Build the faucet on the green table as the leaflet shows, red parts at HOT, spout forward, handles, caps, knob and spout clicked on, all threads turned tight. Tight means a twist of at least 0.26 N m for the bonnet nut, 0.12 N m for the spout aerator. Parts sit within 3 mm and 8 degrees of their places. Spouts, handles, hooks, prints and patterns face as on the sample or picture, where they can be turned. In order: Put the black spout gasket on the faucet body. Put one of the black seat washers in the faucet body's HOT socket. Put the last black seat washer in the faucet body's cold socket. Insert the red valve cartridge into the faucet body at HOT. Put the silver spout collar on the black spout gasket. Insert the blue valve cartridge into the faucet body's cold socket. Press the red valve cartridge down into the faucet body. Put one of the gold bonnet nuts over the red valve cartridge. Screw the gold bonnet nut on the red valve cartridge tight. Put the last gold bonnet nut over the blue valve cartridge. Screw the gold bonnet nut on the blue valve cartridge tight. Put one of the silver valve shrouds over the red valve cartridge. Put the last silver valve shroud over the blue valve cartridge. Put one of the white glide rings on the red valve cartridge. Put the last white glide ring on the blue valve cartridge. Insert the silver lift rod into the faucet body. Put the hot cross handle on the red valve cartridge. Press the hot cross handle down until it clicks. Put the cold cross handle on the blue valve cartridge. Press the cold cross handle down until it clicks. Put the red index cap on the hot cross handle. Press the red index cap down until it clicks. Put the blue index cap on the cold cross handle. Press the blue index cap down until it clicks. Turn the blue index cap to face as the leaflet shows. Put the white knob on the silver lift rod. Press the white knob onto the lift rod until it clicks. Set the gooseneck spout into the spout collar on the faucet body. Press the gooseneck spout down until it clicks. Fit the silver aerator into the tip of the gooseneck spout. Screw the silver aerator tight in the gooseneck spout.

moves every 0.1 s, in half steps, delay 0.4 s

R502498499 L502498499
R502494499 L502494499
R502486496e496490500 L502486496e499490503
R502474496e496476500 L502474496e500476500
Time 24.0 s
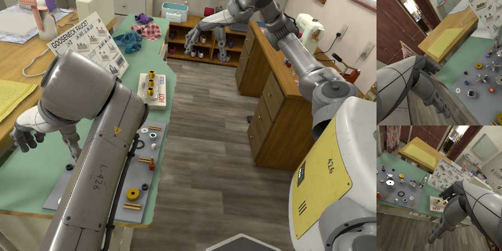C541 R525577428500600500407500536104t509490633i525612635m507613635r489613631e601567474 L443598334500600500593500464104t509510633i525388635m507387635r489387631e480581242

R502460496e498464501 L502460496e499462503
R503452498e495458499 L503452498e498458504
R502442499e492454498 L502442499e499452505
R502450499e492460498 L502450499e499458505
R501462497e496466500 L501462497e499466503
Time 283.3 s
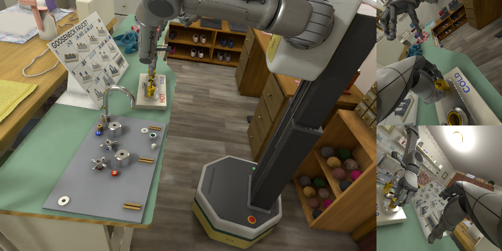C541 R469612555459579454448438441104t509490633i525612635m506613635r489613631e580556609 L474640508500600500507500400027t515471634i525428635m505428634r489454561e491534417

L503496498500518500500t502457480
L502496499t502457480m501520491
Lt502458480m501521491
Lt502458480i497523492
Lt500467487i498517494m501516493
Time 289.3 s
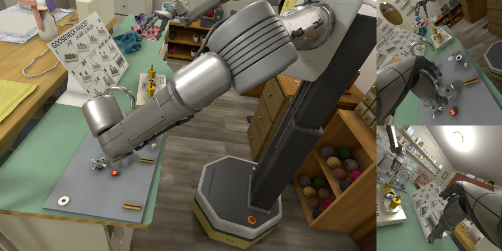C541 R469612555459579454448438441104t509490633i525612635m506613635r489613631e580556609 L464635377500600500512500401058t512486634i526412635m507412635r489457571e529531332

L502550499e479534515
L503540501e484528512
L503526501e489516509
L503512501
L503502501
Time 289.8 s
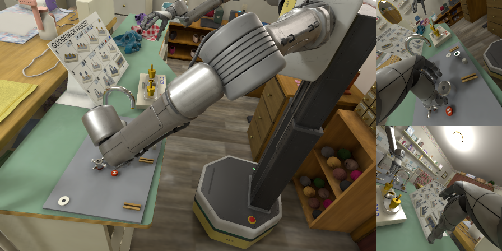C541 R469612555459579454448438441104t509490633i525612635m506613635r489613631e580556609 L464643376501600500512500401058t512486634i526412635m507412635r489457571e527536334

hold
hold
Lt501496500i500504500m500503500
Lt501494500i500505500m500505500
Li500505500m500505500
Lt501496500i500505500m500505500
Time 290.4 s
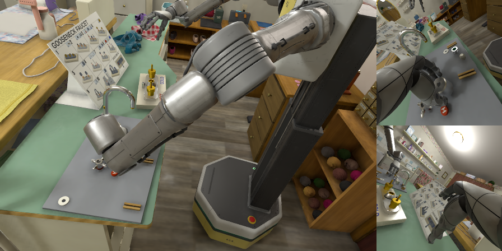C541 R469612555459579454448438441104t509490633i525612635m506613635r489613631e580556609 L464649376501600500512500401058t512486634i526412635m507412635r489457571e524540335

Lt501496500i500504500m500505500
Lt501496500i500505500m500505500
Lt501496500i500504500m500505500
Lt500499500i500499500m500501500
Lt500493499i499501500m500502499r500500499
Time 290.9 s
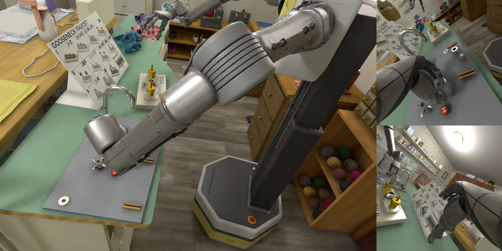C541 R469612555459579454448438441104t509490633i525612635m506613635r489613631e580556609 L464649376501600500512500401045t514480634i526419635m507418635r489457571e524540335

Lt501488497i499504499m500504498r500500497
Lt501485497i499507499m500507498
Lt501486497r500500497
Lt501486498i499508499m500508498r500500497
Lt501486498r500500497
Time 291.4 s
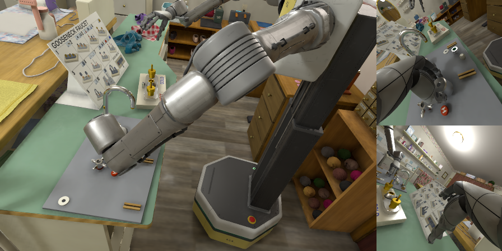C541 R469612555459579454448438441104t509490633i525612635m506613635r489613631e580556609 L464649376501600500512500401041t514478634i526420635m507421635r489457571e524540335

Lt501486497r500500497
Lt501486497i500507499r500499497
Lt501486497r500499497
L502486503t501486497r500499497
L503462505t501486497r500499498
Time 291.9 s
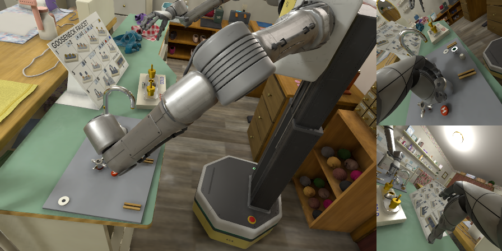C541 R469612555459579454448438441104t509490633i525612635m506613635r489613631e580556609 L464649376501600500512500401040t514477634i525422635m507421635r489457565e524540335

L515448521t500486497r500499499
L531446554t500486497r500498499
L548448583500502500500t501486497
L557450603t501486497
L559452614t501486497
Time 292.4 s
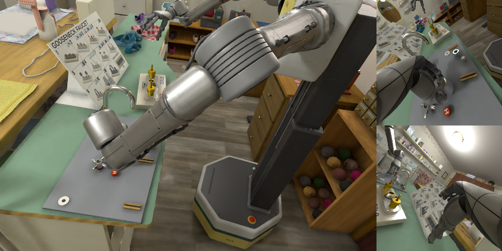C541 R468612555459579454448438441104t509490633i525612635m506613635r489613631e580556609 L464644377500600500512500401039t514477634i526422635m507421635r489455561e525537335

L556454620t500486497
L548454622502502499500t501486497e465464536
L537456627t501486497e449464555
L520458630500502500500t501486497
L506460630500502500500t500486497
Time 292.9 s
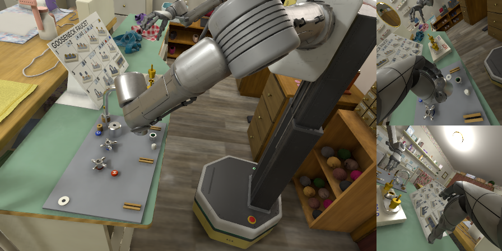C541 R469612555459579454448438441104t509490633i525612635m506613635r489613631e580556609 L477631402500600499512499401039t514477634i526422635m507421635r489453560e528526334

L495462630t501486497
L484466632502502499500t501486497
L477472629t501486497
L475482625501502502500t501486497
L479510600t501486497
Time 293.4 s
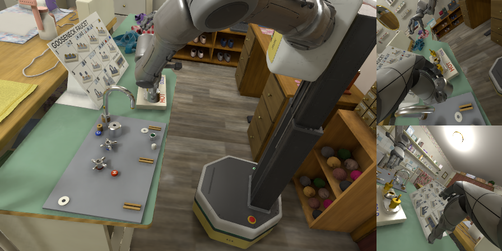C541 R469612555459579454448438441104t509490633i525612635m506613635r489613631e580556609 L483620437500600499510499401039t514477634i526422635m507421635r489453560e515516350

L488548555t501486497
L497566518t501486497
L500556500t501486497
L501534495t501486497
Lt501486497
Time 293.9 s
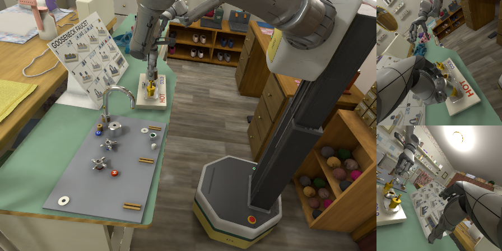C541 R469612555459579454448438441104t509490633i525612635m506613635r489613631e580556609 L477618468501600499509498400039t514477634i526422635m507421635r489453560e500512378

Lt501486497
Lt501486497
L501500497t501486497
Lt501486497
Lt501486497
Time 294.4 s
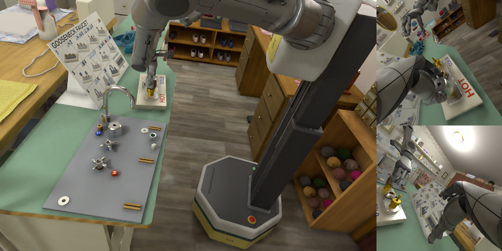C541 R469612555459579454448438441104t509490633i525612635m506613635r489613631e580556609 L477629469500600499509499400039t514477634i526422635m507421635r489453560e496522381

Lt501486497
Lt501486497i498507498
L502498496t501486497
Lt501486497
Lt501486497
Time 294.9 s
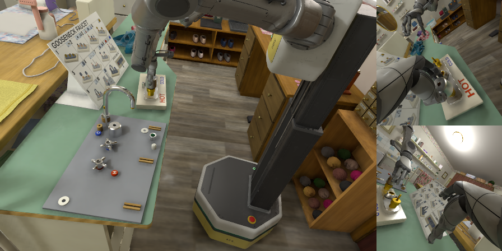C541 R469612555459579454448438441104t509490633i525612635m506613635r489613631e580556609 L477629469500600499509499400039t514477634i526422635m507421635r489453560e496523381

Lt500486497
Lt500486497
Lt500486497
L502502496t500486497
L502504496t500486497
L502504496t500486497
L502504496t500486497
L501504497t500486497
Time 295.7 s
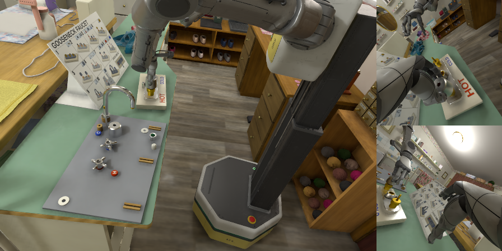C541 R469612555459579454448438441104t509490633i525612635m506613635r489613631e580556609 L477629469500600499509499400039t514477634i525422635m507422635r489453560e496523380

L502504499t500486497
L502504499t500486497
L502506499t500486497
L502508499t500486497
L503508498t500486497i500506499
